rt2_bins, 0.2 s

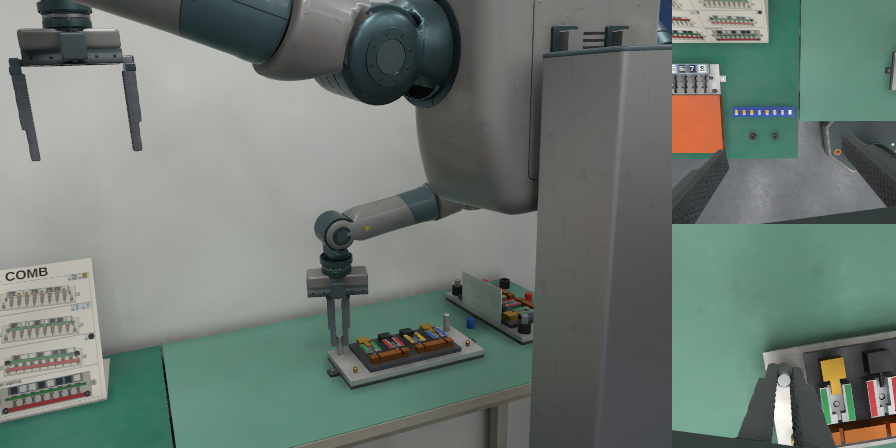R 499 73 57, 9 -4 -100, -44 -90 -1, 15. L 401 529 534, 0 0 -100, 0 -100 0, 128. Base. Camera -500 593 608, 86 -45 -25, -48 -88 -5

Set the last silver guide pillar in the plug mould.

0 128 129 128 126 128 128 195 128 128 128 128 128 128 0 128 128 128
